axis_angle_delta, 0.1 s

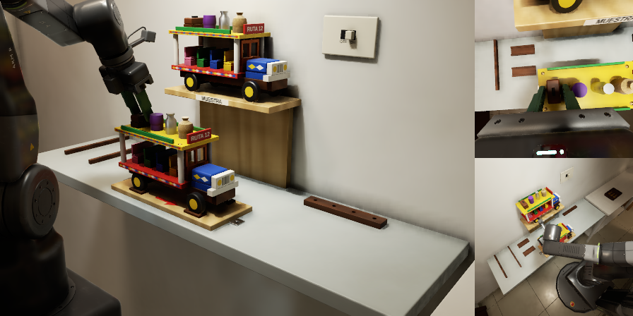R 417 102 976, 40 0 -92, -2 -100 0, 35. Base. Camera -253 -732 1222, 73 61 -32, 64 -77 1

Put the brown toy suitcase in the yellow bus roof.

position: -0.1 0.0 1.3
base: 0.0 0.0 0.0
